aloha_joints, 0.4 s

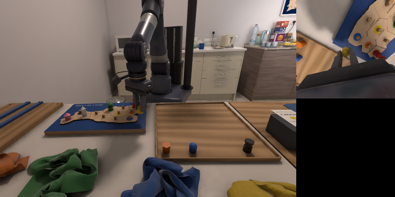R joints -12 31 88 1 61 27, 488 97 892, -1 1 -100, -25 -97 0, 23. Torso joints 421. Base. Camera 944 394 1170, -80 -45 -40, -47 88 -4
[-0.217, 0.534, 1.543, 0.010, 1.070, 0.465, 0.21, 0.421, 0.000, 0.000, 0.000]

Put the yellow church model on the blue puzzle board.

[-0.001, 0.499, 1.616, 0.003, 1.025, 0.243, 0.00, 0.421, 0.000, 0.000, 0.000]
